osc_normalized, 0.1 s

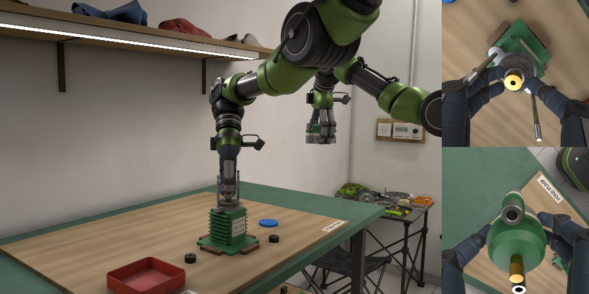R 593 -372 249, 0 0 -100, -75 66 0, 49, tips 0 -33 145, 12 33 146, -12 33 146. L 639 7 145, 4 -6 -100, -65 76 -7, 26, tips 0 23 145, 12 -21 147, -12 -21 146. Base. Camera 60 715 366, 64 -76 -12, -76 -65 0

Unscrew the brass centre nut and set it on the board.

[0.000, 0.000, 0.000, 0.000, 0.000, 0.000, 0.46, 0.000, 0.000, 0.000, 0.000, 0.000, 0.000, 0.000, 0.000, 0.000, 0.000, 0.000, 0.000, 0.006, -0.004, 0.006, 0.74, 0.000, -0.006, 0.000, 0.000, 0.000, 0.000, 0.000, 0.000, 0.000, 0.000, 0.000, 0.000]
